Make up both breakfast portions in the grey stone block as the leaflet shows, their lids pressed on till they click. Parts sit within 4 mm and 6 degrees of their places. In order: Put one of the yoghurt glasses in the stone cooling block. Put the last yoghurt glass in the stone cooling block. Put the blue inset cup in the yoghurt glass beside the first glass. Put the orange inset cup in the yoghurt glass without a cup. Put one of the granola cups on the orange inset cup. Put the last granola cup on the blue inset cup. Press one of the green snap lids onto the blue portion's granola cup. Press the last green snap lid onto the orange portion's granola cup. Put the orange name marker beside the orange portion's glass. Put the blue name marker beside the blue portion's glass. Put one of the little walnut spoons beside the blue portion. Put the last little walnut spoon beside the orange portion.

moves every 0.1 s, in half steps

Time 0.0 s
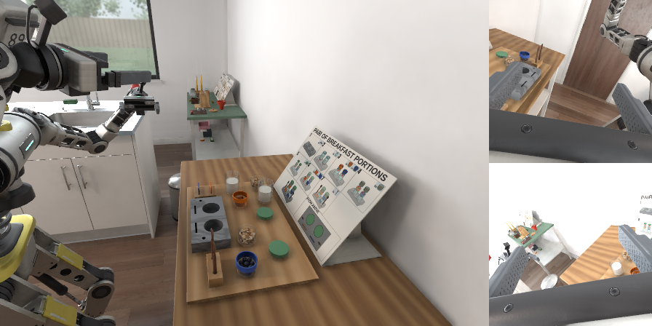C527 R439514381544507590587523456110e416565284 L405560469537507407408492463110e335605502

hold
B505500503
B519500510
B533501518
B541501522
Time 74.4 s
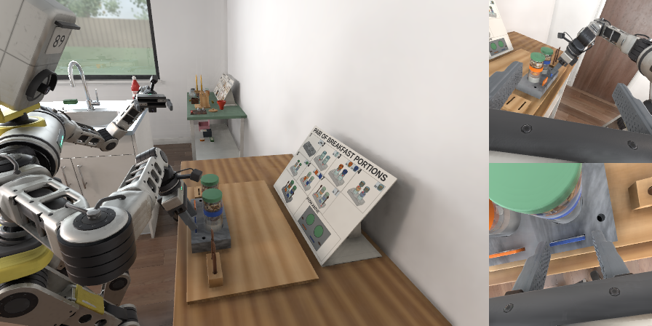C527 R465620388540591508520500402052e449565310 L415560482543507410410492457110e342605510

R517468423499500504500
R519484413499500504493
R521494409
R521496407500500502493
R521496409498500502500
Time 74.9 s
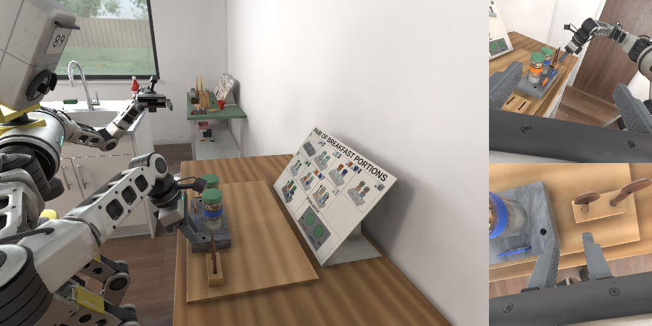C527 R470613364537592508520500402030e429565290 L415560482543507410410492457110e342605510

R520500417498500502496
R516506436
R511510458500500502500e466510484 Le498500500
R505508479
hold
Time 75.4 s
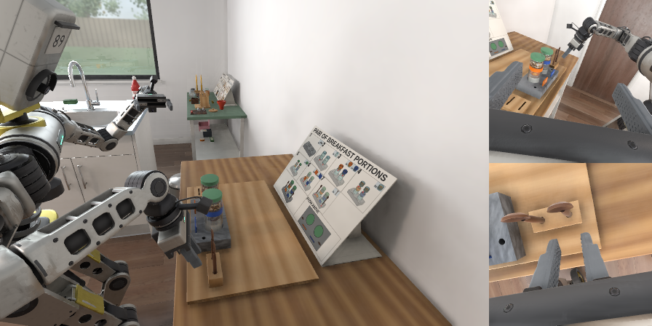C527 R474615349535593508520501402026e416567283 L415560482543507410410492456110e342605510

hold
hold
R513510504
R527520507
R535528510
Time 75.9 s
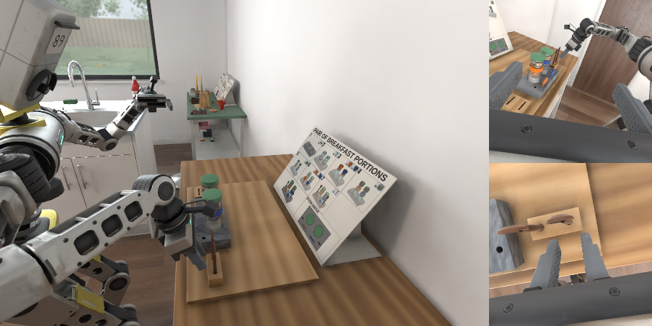C527 R478617350535593507520500402026e419567284 L415560482543507410410492457110e342605510

R537530507
R531524506
R523516503
R510508503
hold
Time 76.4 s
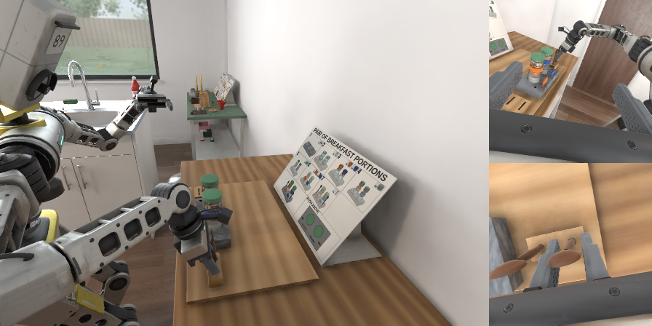C527 R484622351535593507520500402026e424566287 L415560482543507410410492456110e342605510

R500500500
R500500500500500500474
hold
hold
hold
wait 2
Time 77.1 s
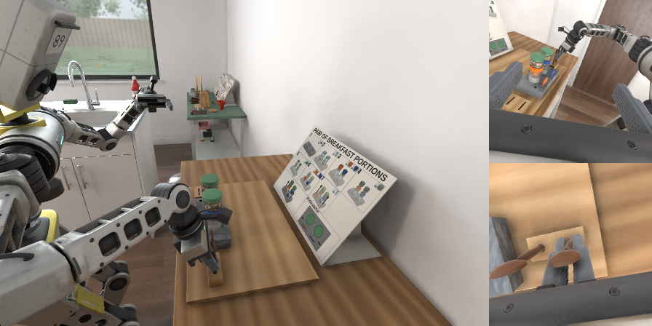C527 R484622351535593507520500402007e424566287 L415560482543507410410492457110e342605510

R500480500
R500458500
R500442500
R494438499
R468448500
